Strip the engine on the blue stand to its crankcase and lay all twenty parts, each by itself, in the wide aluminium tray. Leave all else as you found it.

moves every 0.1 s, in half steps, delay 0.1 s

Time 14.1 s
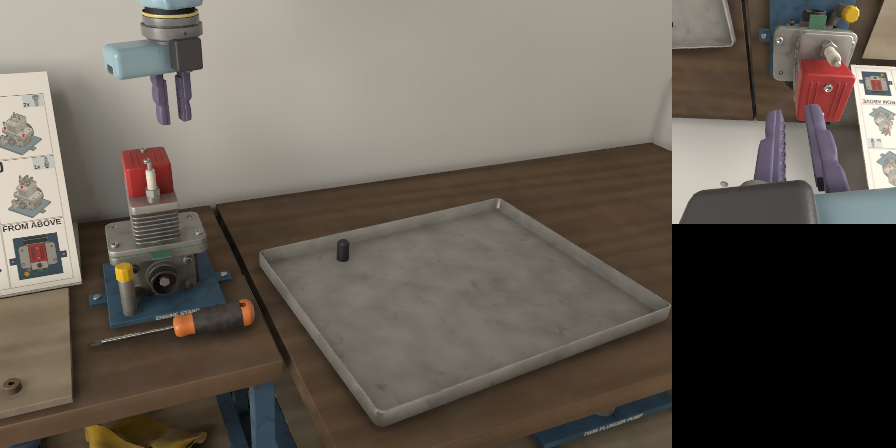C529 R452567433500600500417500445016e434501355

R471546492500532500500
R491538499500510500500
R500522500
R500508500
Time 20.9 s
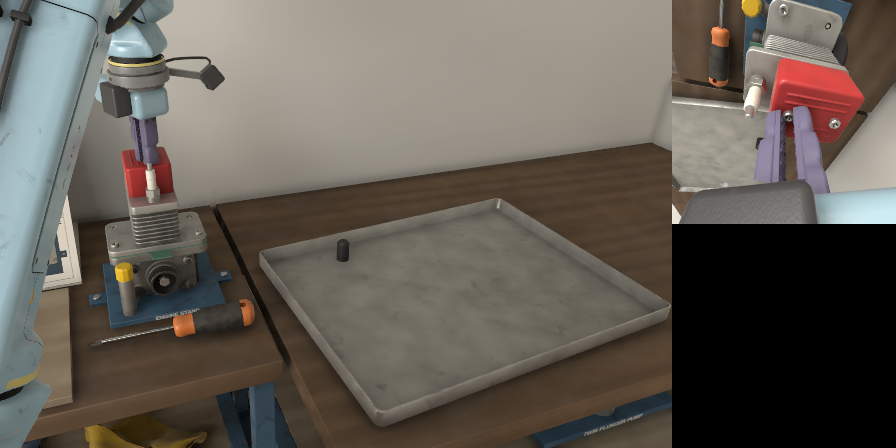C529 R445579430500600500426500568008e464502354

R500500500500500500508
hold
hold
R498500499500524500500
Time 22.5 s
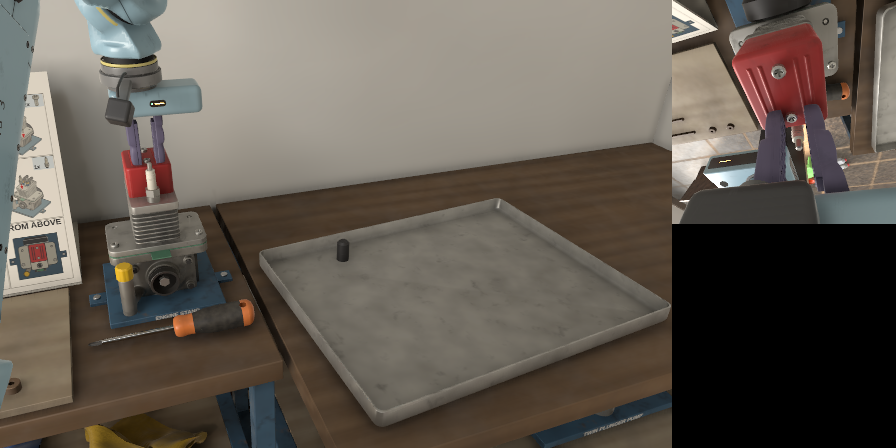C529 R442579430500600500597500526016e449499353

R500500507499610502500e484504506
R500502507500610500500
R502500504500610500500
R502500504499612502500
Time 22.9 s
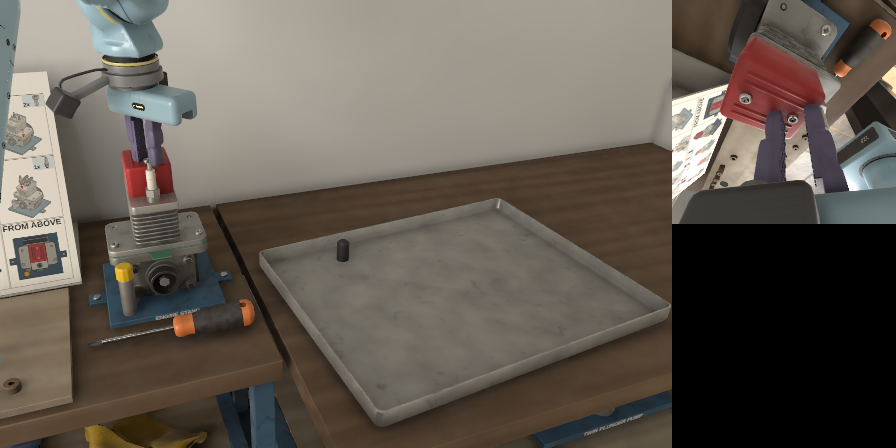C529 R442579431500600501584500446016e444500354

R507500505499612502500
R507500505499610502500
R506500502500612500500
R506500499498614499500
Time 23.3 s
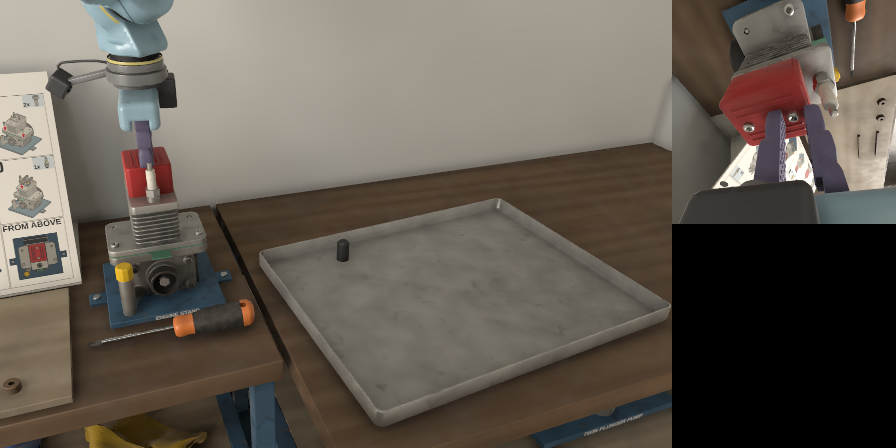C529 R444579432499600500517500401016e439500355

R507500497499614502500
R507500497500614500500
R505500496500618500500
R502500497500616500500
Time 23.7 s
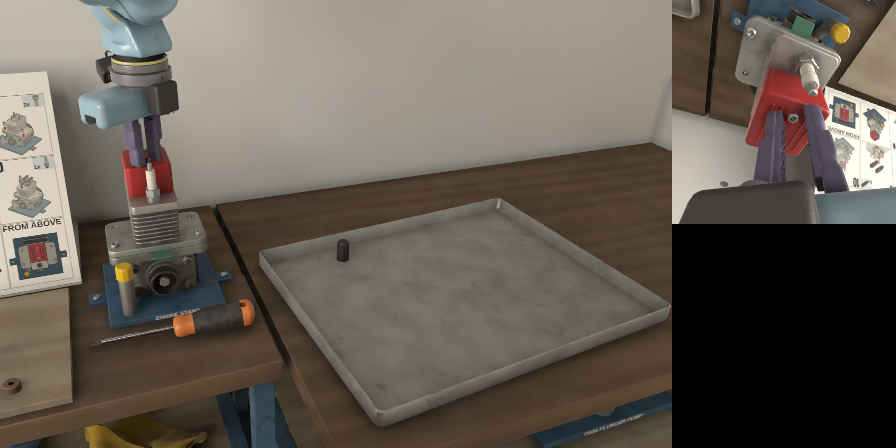C529 R445579431500600500436500423016e432501355

R503500495500598500500
R498500496500554500500
R495500497500514500484
hold
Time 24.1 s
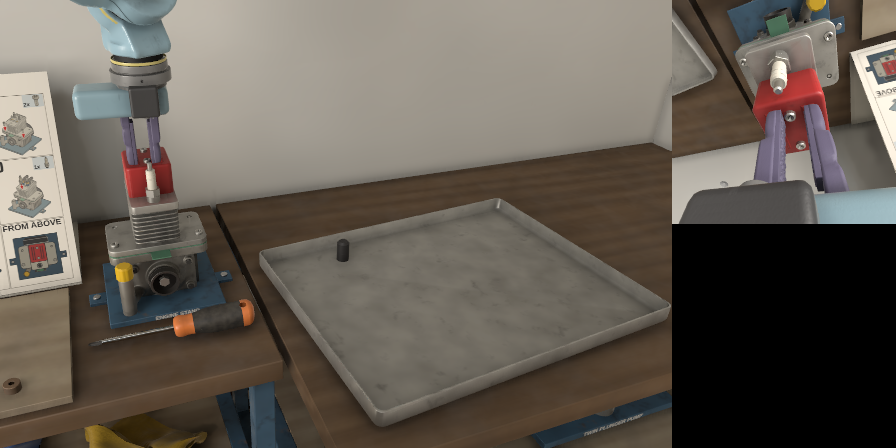C529 R445579431500600500405500469016e427502355

hold
hold
hold
hold
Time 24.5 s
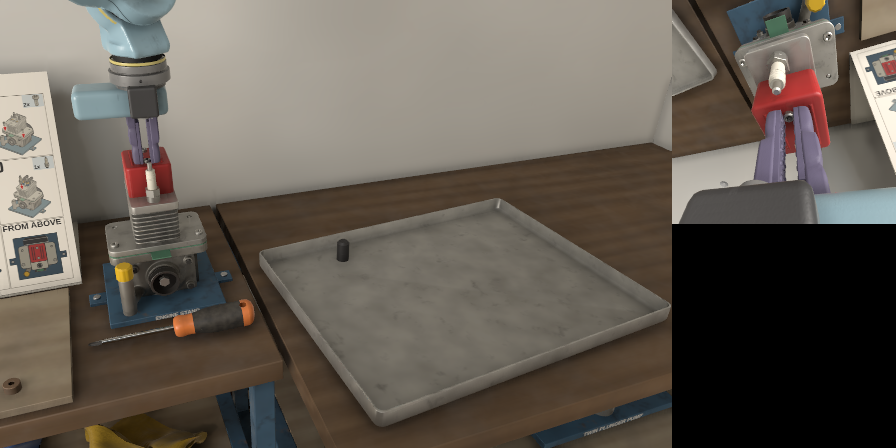C529 R445579431500600500405500469008e427502355

R500500500500482500500
R499502502500438500500
R498502503500402500500
R498502503500386500500e540492499
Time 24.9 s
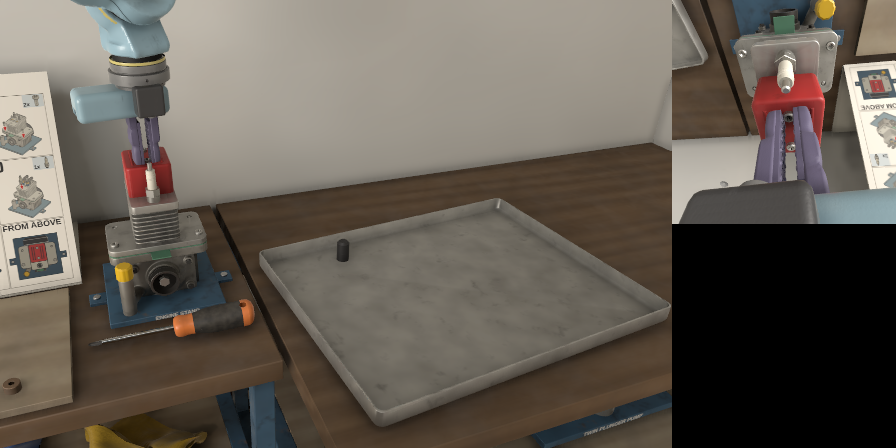C529 R445579431500600500418500442008e428502355

R496502502500382500500
R496502502500384500500
R496502502500390500500
R497502500500388500500
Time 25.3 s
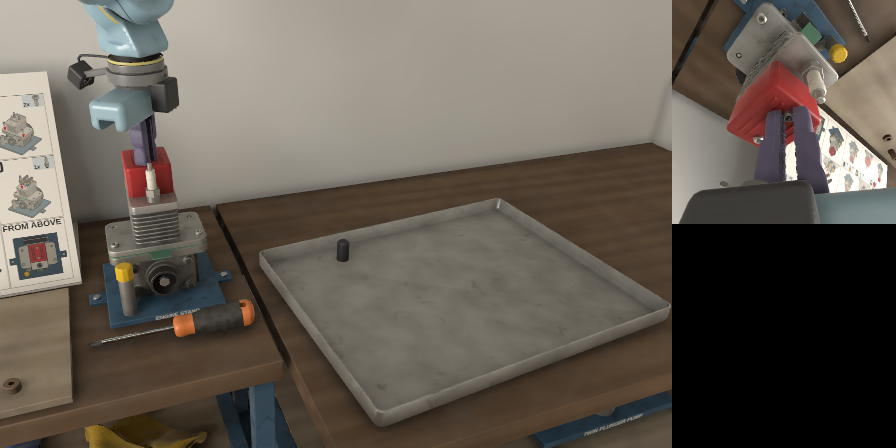C529 R444579431500600500490500400008e436500354

R497502500500388500500
R497502500500388500500
R498502499500390500500
R498502499500390500500
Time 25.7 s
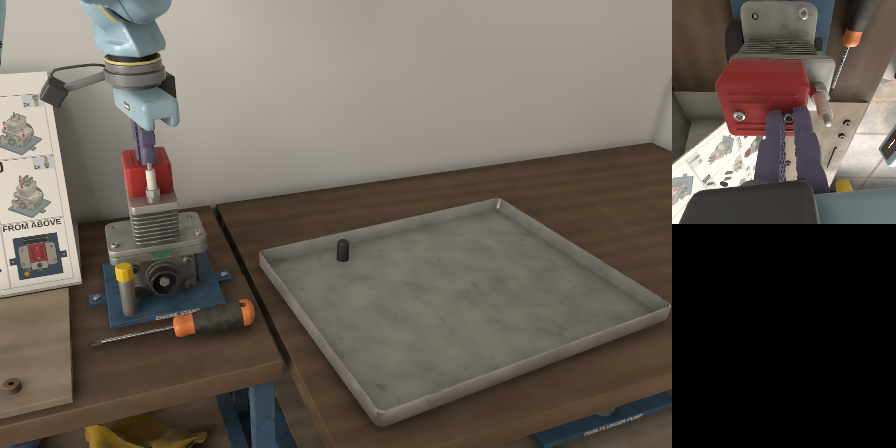C529 R443579431500600500567500426008e441500354

R498502499500390500500
R498502499502388501500
R500504497502388501500
R501504498502388501500
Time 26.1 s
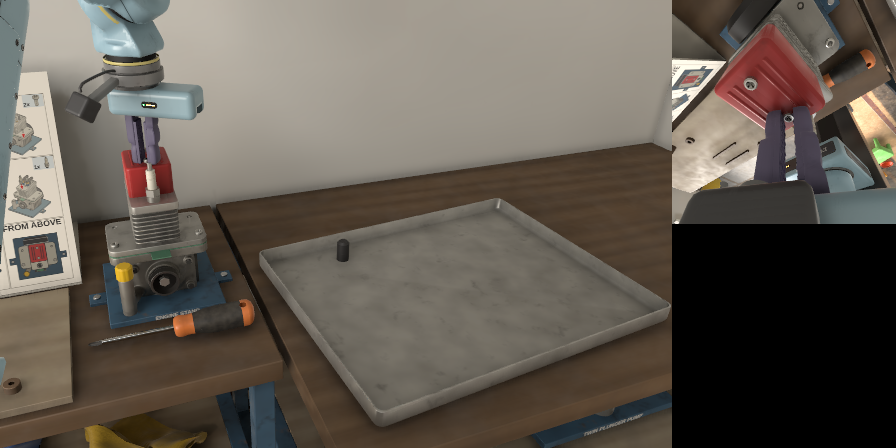C529 R443579430500600499600500499008e446499354

R501504498500388500500
R501504498500390500500
R501504498502390501500
R503504500502392501500e533504499
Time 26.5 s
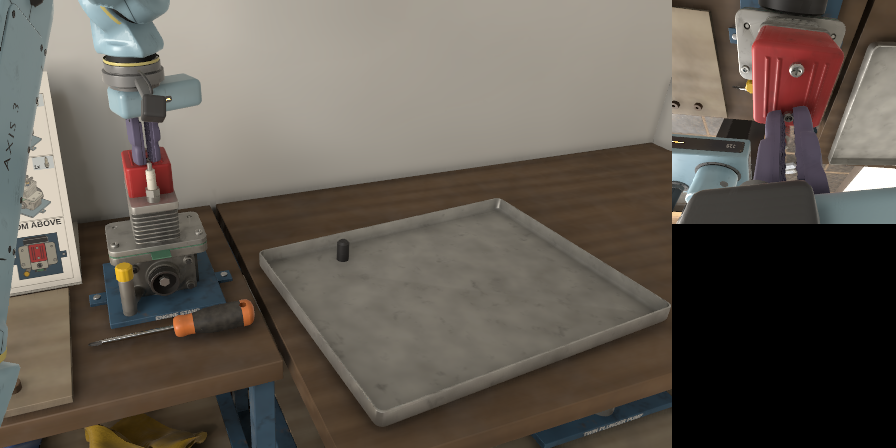C529 R443579429500600499569501573008e451500353

R503504500502392501500
R503504500500394500500
R502504501500394500500
R502504501500394500500
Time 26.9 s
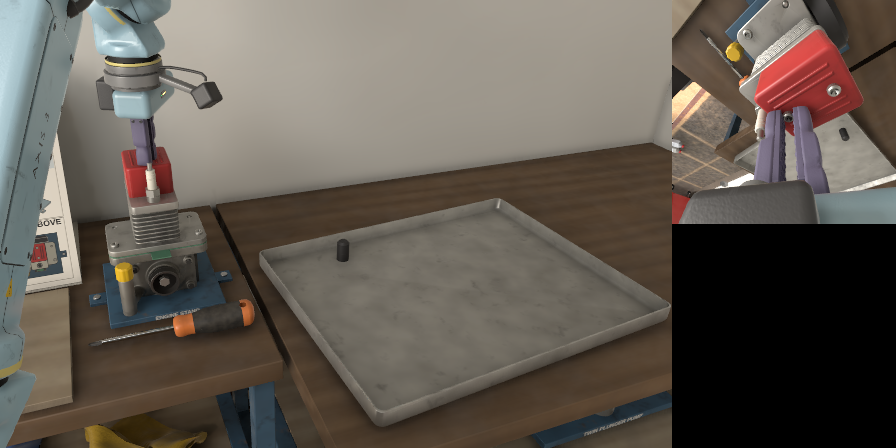C529 R444579429500600500486500599008e459501353

R502504501499392502500
R502506501499400502500
R502506501499438502500
hold
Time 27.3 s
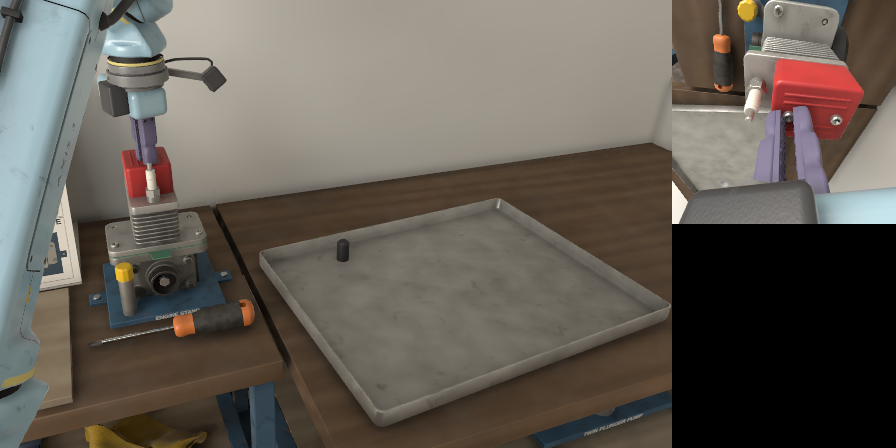C529 R445579430500600500429500571008e462502354

hold
R500506500500500500500
hold
hold
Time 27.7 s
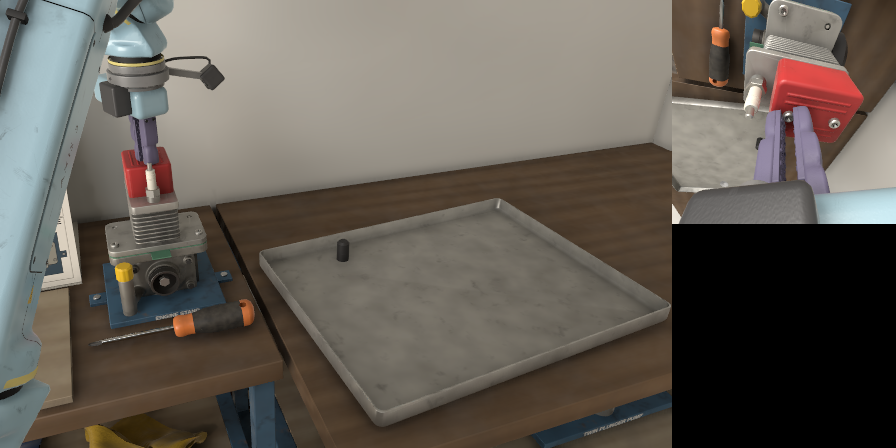C529 R445579430500600500426500568008e463502354

R500500500500500500500
hold
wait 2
R500500500500500500510
R500500500500500500508
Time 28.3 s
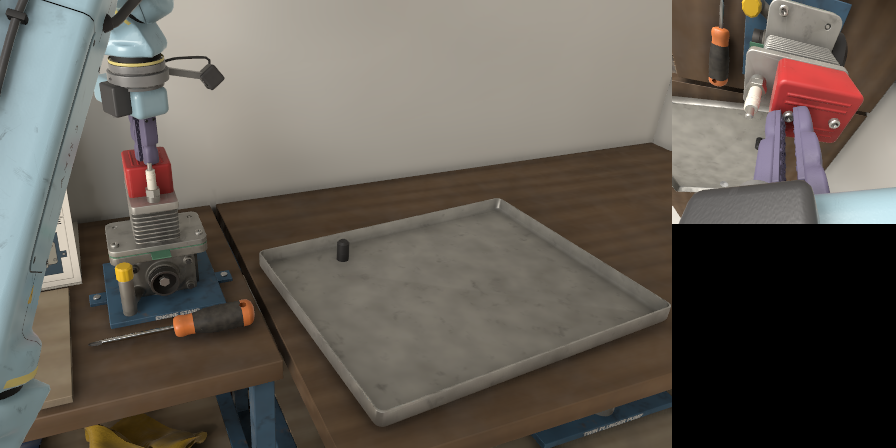C529 R445579430500600500426500567008e463502354

hold
hold
R499500502500504500500
R498502499500536500500
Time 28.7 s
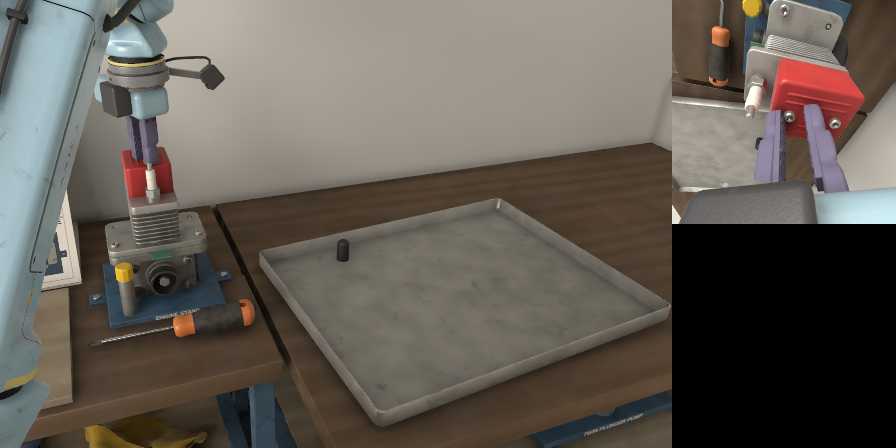C529 R445579430500600500427500568016e463502354

R498504496499576502500
R496504495499598502500
R496502495500604500500
R497502498500604500500
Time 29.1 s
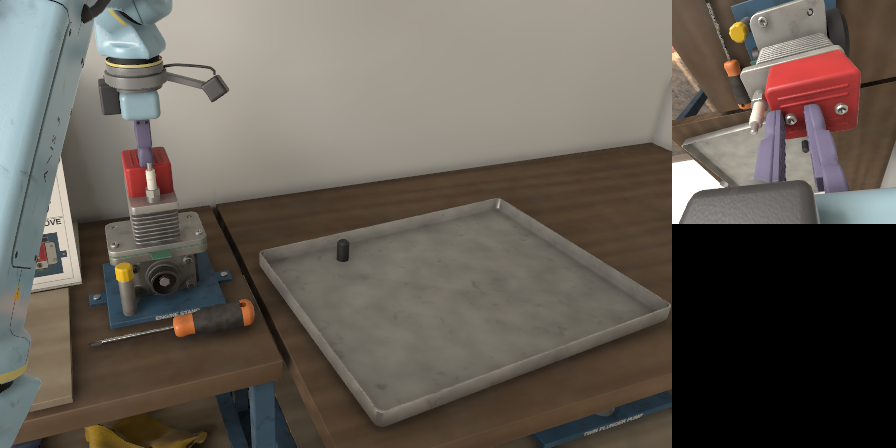C529 R444579429499600500473500596016e460501353

R497502500500606500500
R494502501498608499500
R492502501498610499500
R492502504500610500500
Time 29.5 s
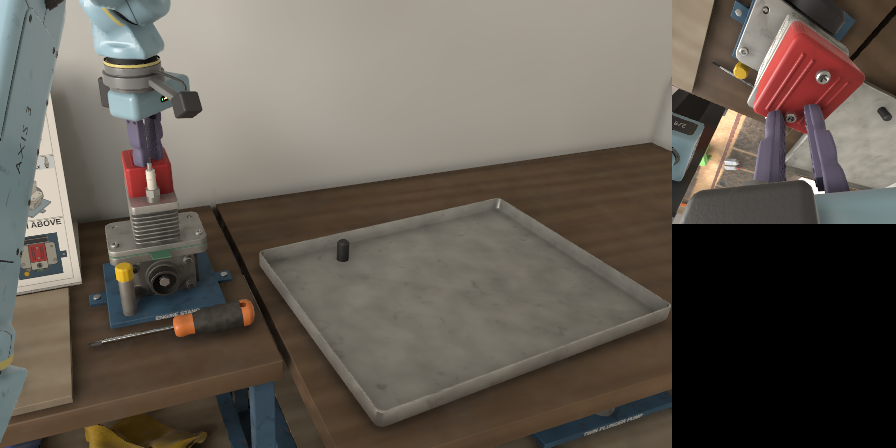C529 R443579429500600500559500581016e452499353

R497502505500610500500
R498502506500610500500
R499502504499610502500
R498502506499610502500
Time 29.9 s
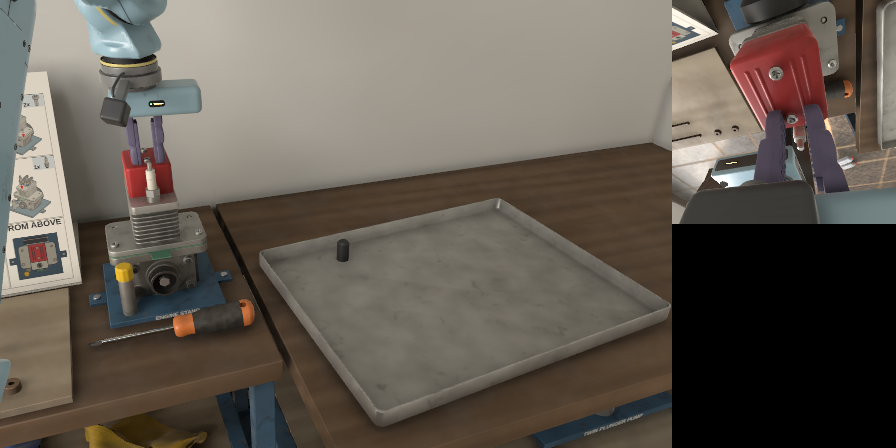C529 R442579430500600500598500522016e448499353

R500502507498610499500
R501502506498612499500e481504506
R502500504500610500500
R505500506500612500500
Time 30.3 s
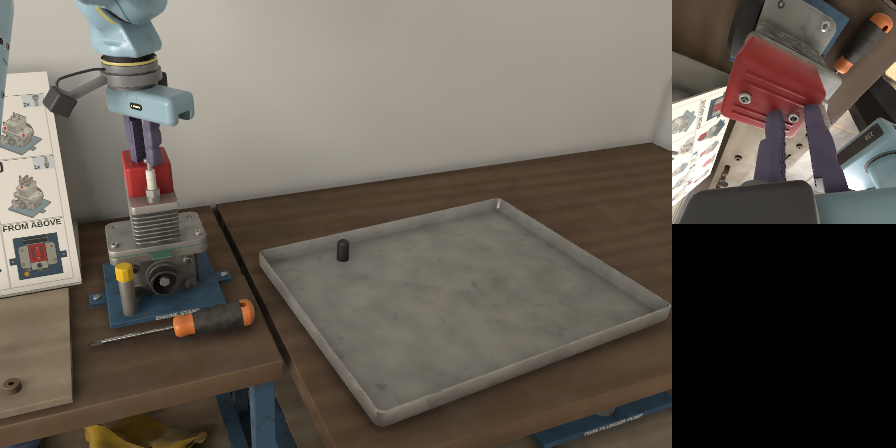C529 R442579431500600500582500443016e443500354

R504500505500610500500
R505500503500610500500
R507500500499612502500
R507500500499614502500
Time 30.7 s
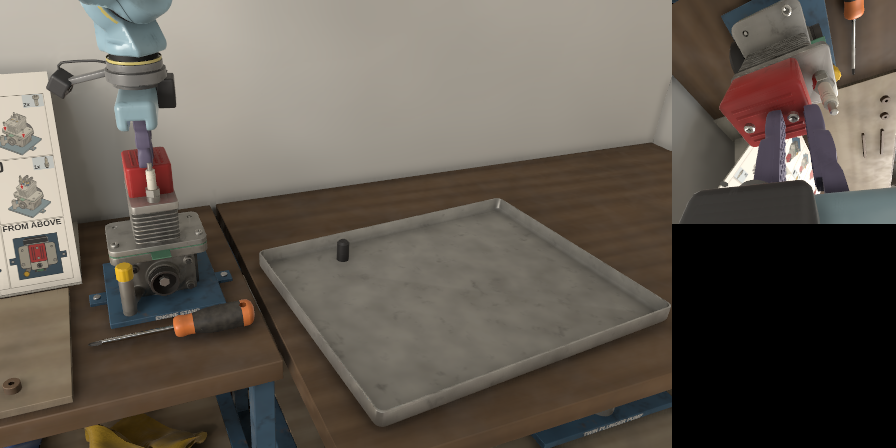C529 R443579432500600500513500401016e438501355

R507500497500616500500
R505500496500616500500
R505500496500616500500
R505500496500614500500
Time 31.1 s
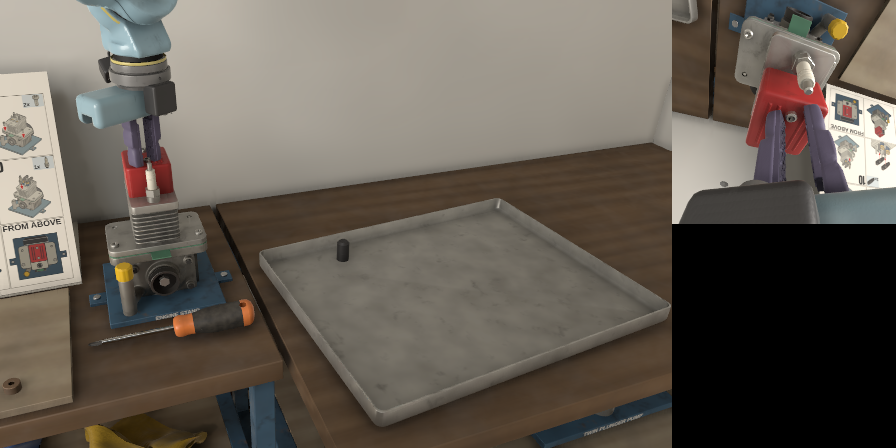C529 R445579431500600500433499426016e432501355

R501500496500590500500
R498500496500544500500
R498500499500512500484
R498500499
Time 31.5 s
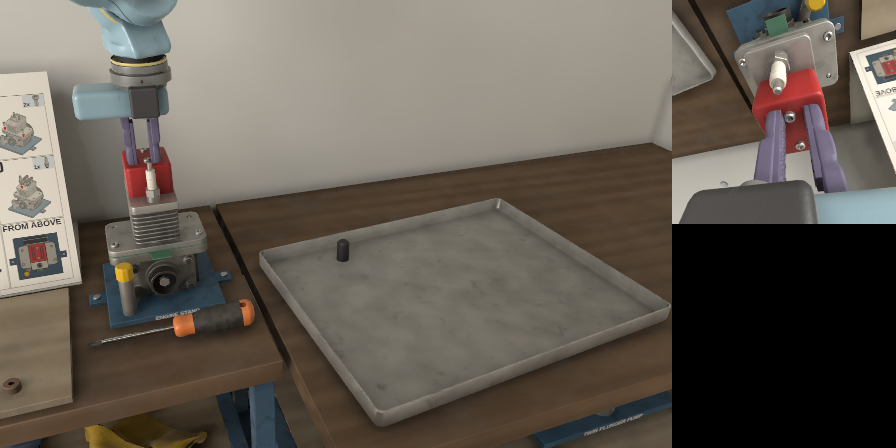C529 R445579431500600500405500469016e426502355

hold
hold
hold
hold
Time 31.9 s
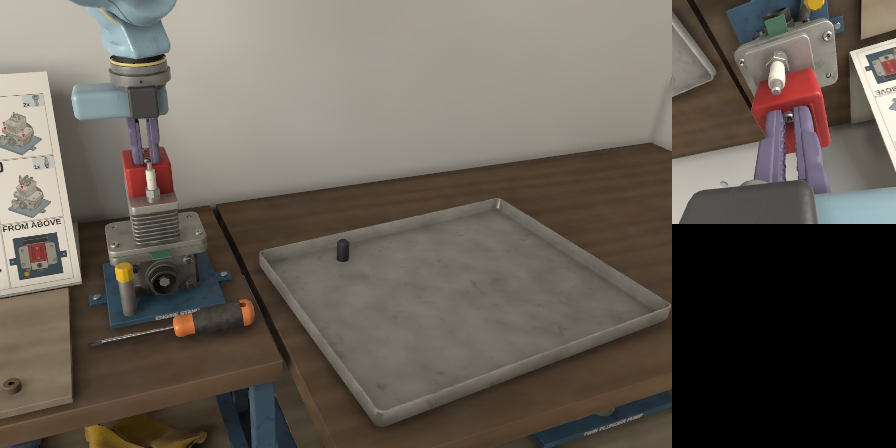C529 R445579431500600500405500469008e426502355

R500500500500474500500
R499500502500428500500
R498500503500394500500
R498500503500384500500
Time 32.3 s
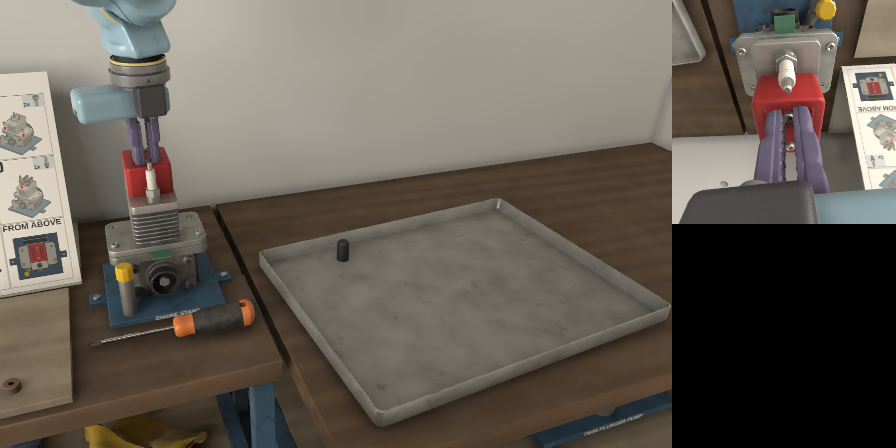C529 R444579431500600500421500438008e428502355

R498500503500386500500
R497502500501390498500
R497502500501388498500
R497502500500390500500
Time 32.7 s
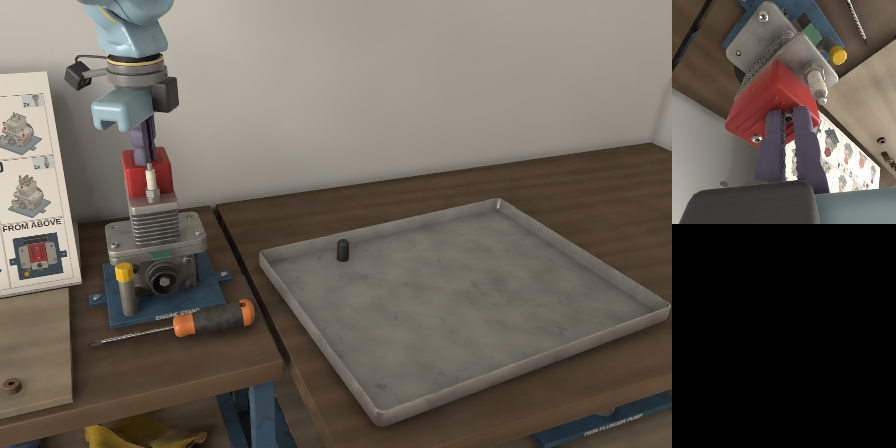C529 R444579431500600500505500400008e436500354

R497502500500390500500e533498499
R497502500500388500500
R498502499500390500500
R498502499502388501500
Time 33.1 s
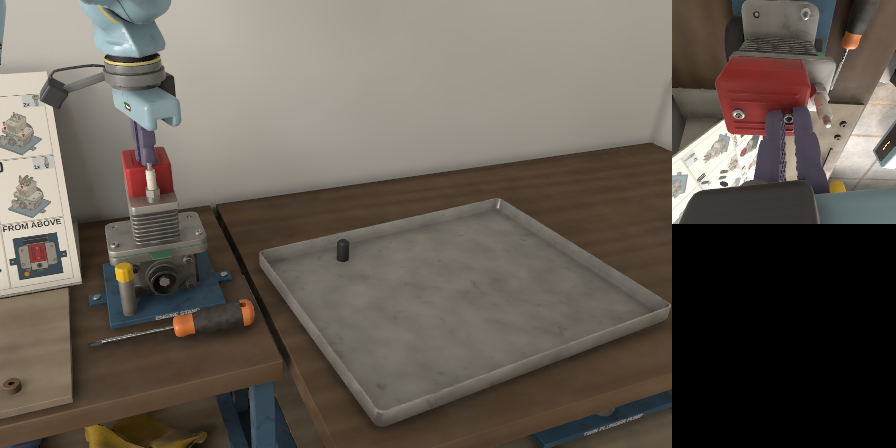C529 R443579431500600499570500428008e441500354

R498502499502390501500
R500502500501390498500
R500502500501388498500
R501502498502388501500
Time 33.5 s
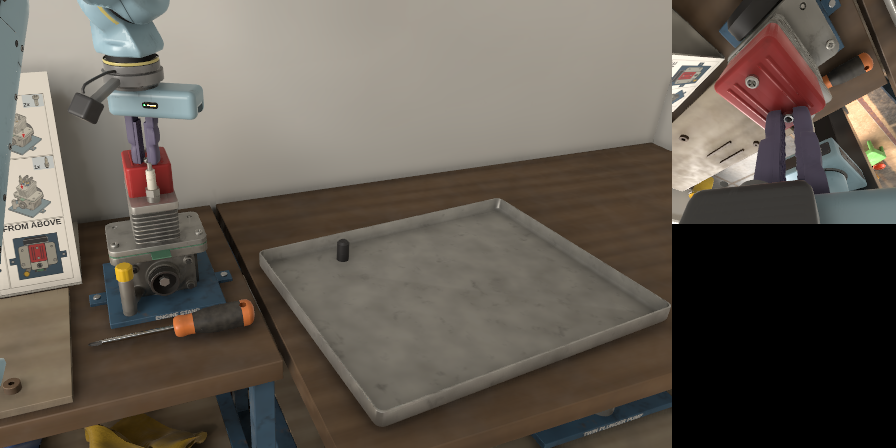C529 R443579430500600499599500513008e447500354

R501502498502388501500
R501504498502390501500
R501504498502390501500
R502504501500392500500
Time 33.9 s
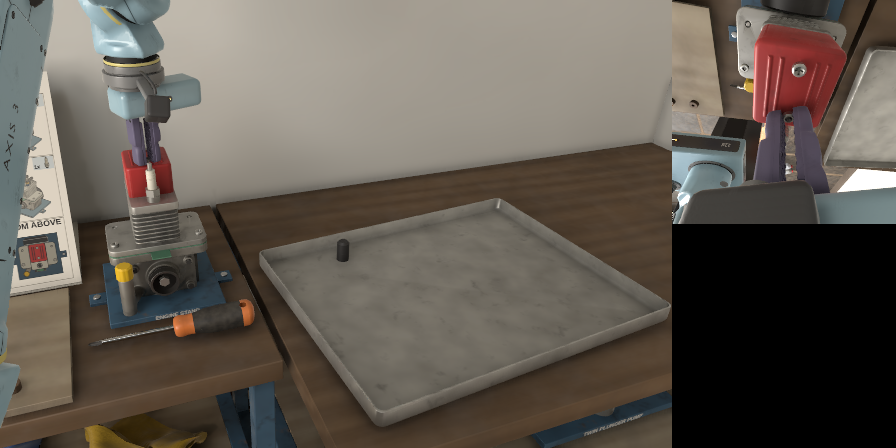C529 R443579429500600500565500576008e451500353

R502504501500392500500
R502504501500392500500e532506503
R502504501500394500500
R502504501499394502500
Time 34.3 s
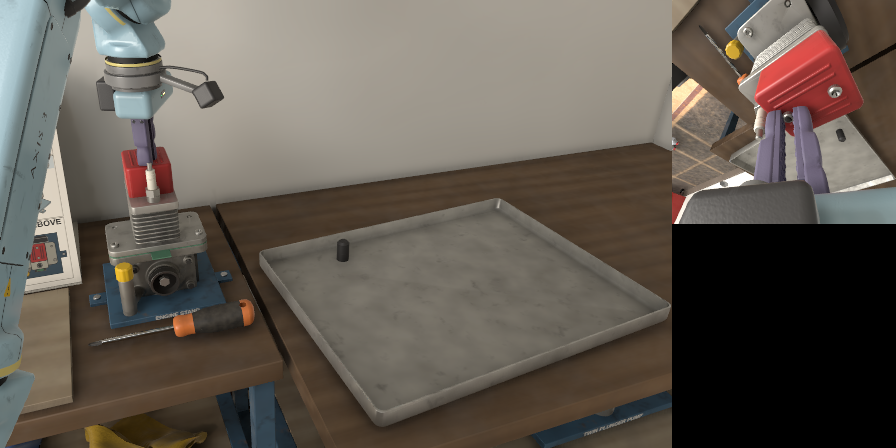C529 R444579429500600500491500600008e457500353

R502504501499394502500
R502504501499408502500
R500504500499448502500
hold
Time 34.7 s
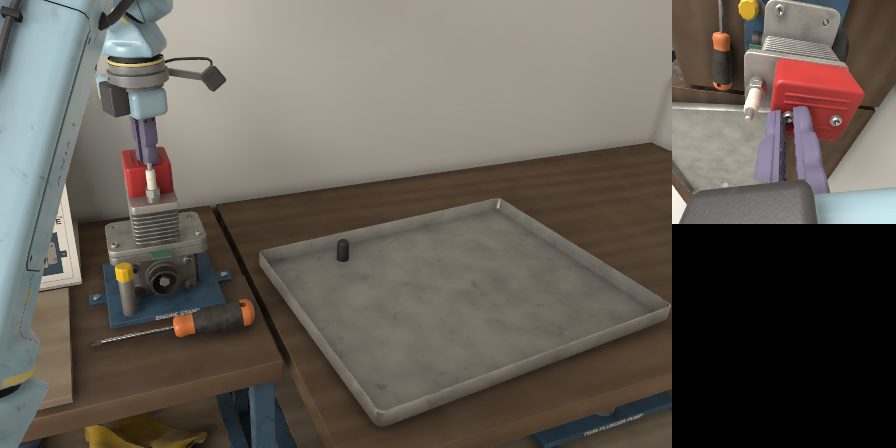C529 R445579430500600500428500570008e462502354

hold
R498504499499500502510
R498504499499500502508
hold
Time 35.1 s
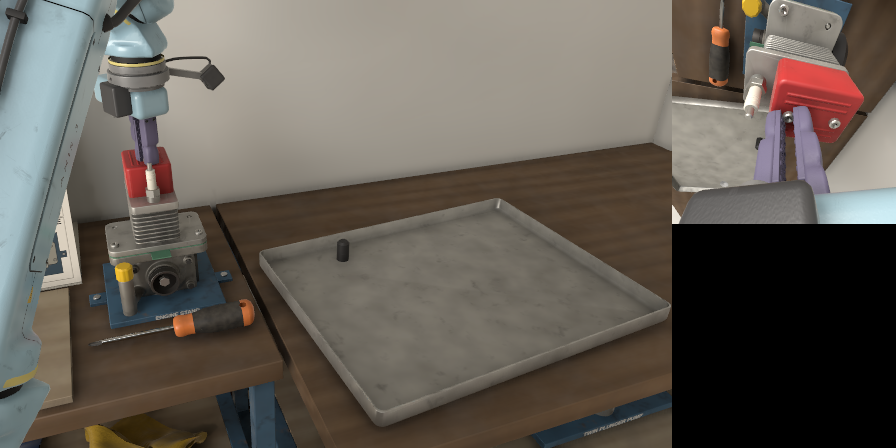C529 R445579430500600500426500567010e463502354

R497502500500502500500
R499502502500504500500
R498502499500532500500
R498502496500574500500
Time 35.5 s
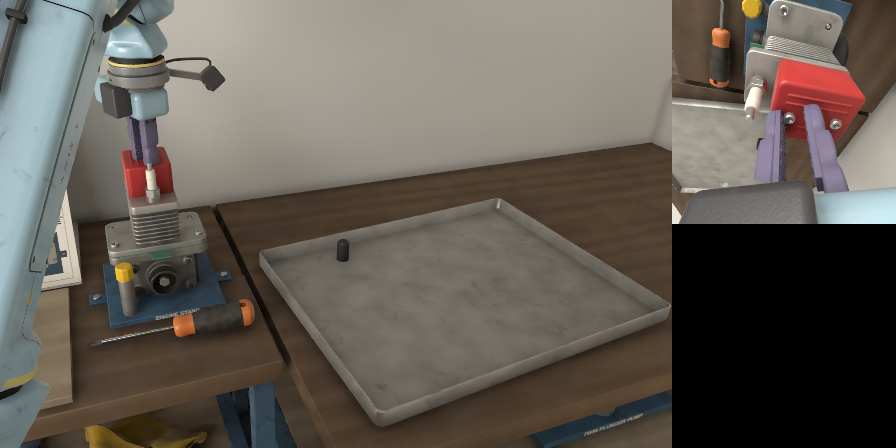C529 R445579430500600500428500570016e463502354

R496502495500600500500
R495502497500606500500
R496502499500606500500
R493502500500606500500
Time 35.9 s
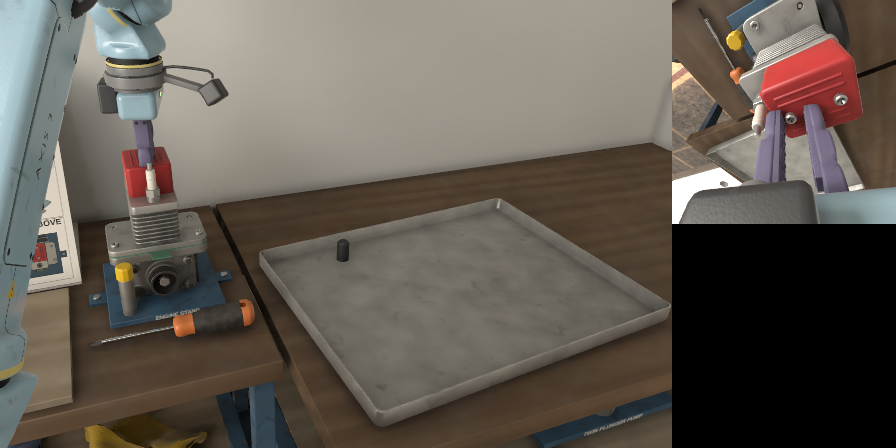C529 R444579429500600500492500600016e458500353

R493502500500608500500
R493502503500610500500
R495502504500612500500
R494502505500612500500
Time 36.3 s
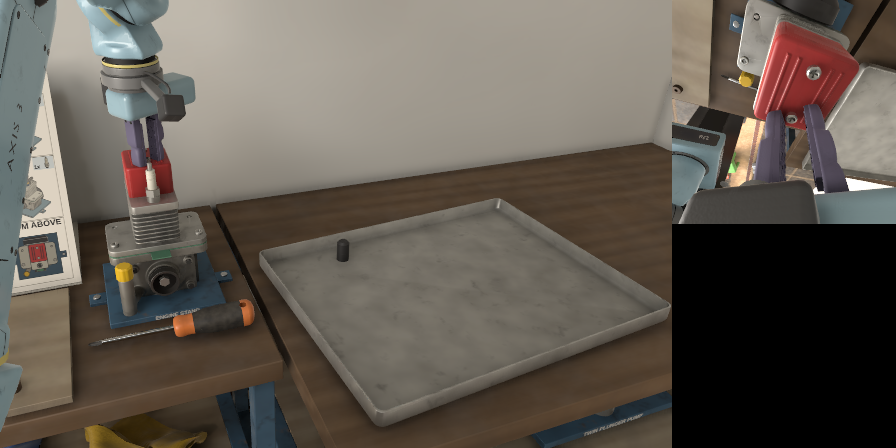C529 R443579429500600500574500567016e451499353

R495502507500612500500
R497502508499612502500e481504506
R499502509499612502500e484504506
R501502506500610500500
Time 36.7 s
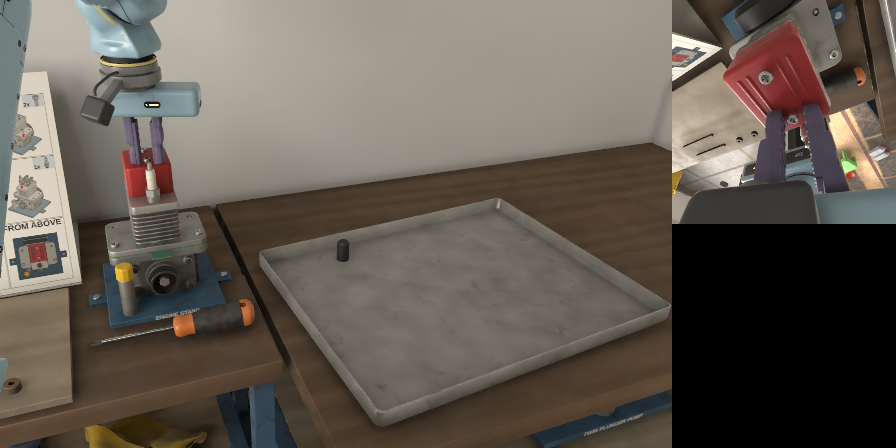C529 R442579430499600500600501501016e447499353

R501502506500610500500
R502502504499610502500
R504502505499610502500
R505502503500610500500
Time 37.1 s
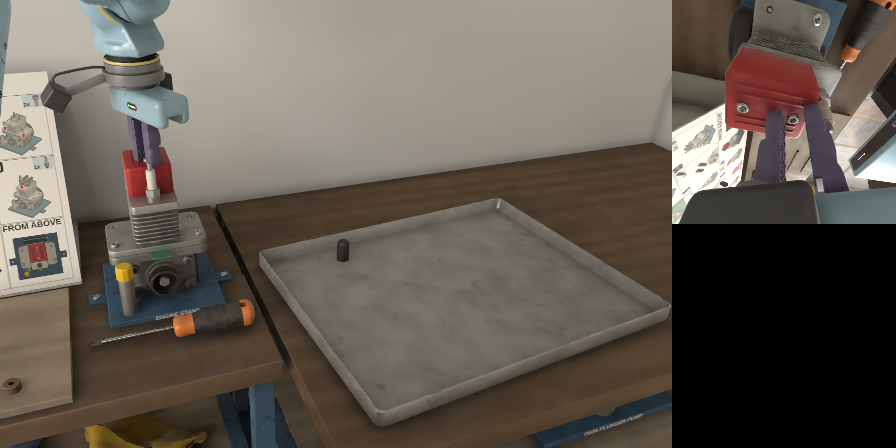C529 R443579431499600500568500427016e442500354

R506500502500608500500
R504500501499612502500
R506500502499616502500
R506500499499616502500
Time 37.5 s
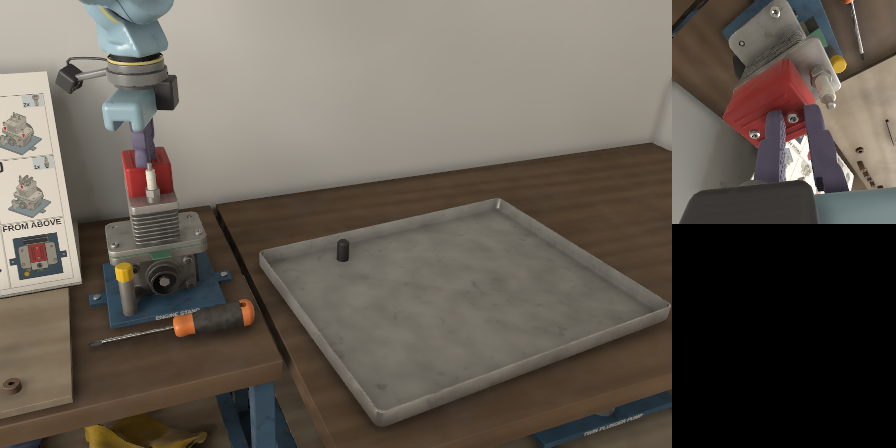C529 R444579432500600500492500400016e436501355

R507500497500618500500
R506500495500614500500
R505500493500614500500
R502500494500592500500
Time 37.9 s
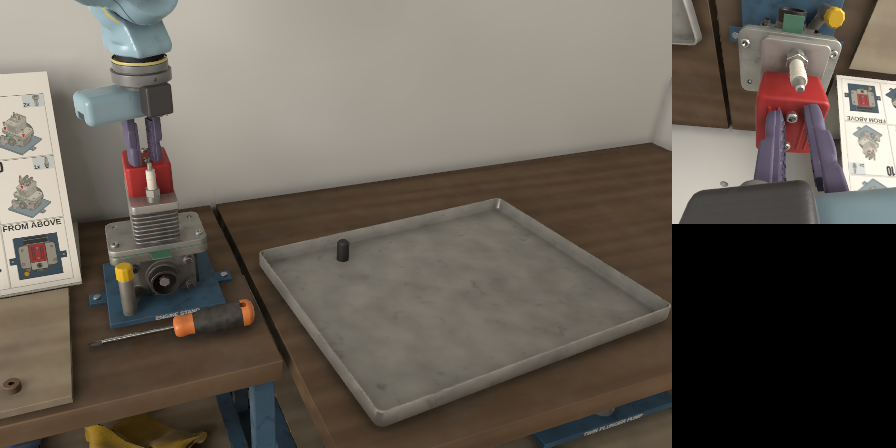C529 R445579431500600500419500441016e430502355

R497500498500546500500e493500500
R498500499500510500484
R498500499
hold
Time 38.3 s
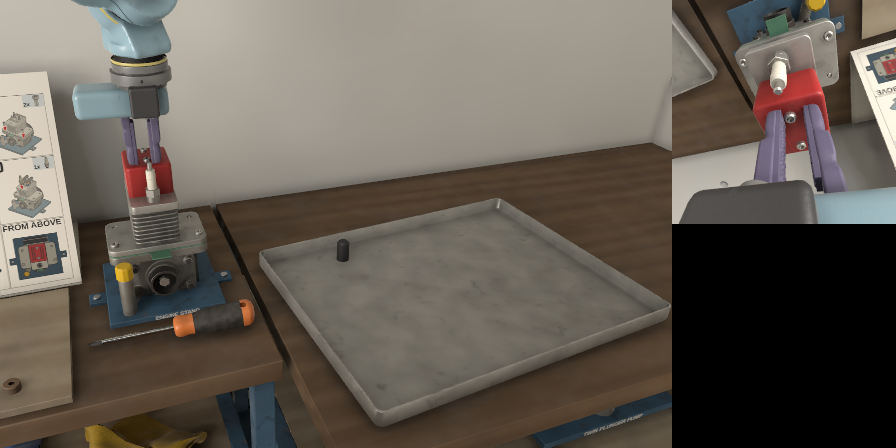C529 R445579431500600500405500469012e427502355

hold
hold
hold
R499500502500474500500
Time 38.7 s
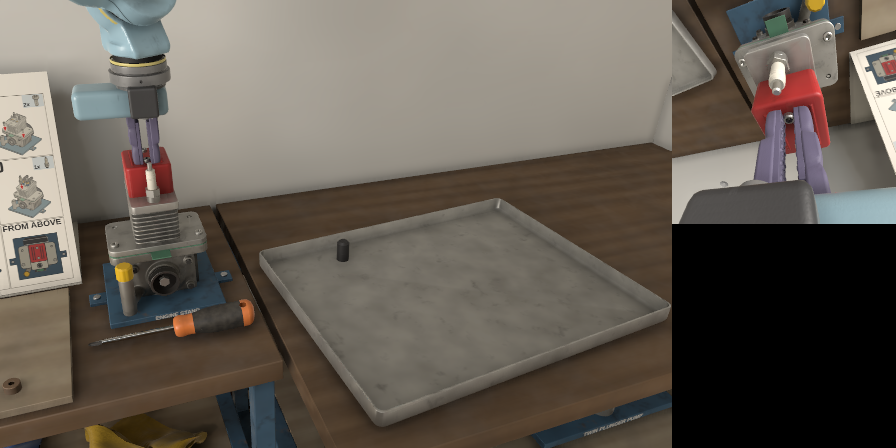C529 R445579431500600500405500469008e427502355

R498500503500428500500
R498502503500396500500
R498502503500384500500
R498502503500384500500
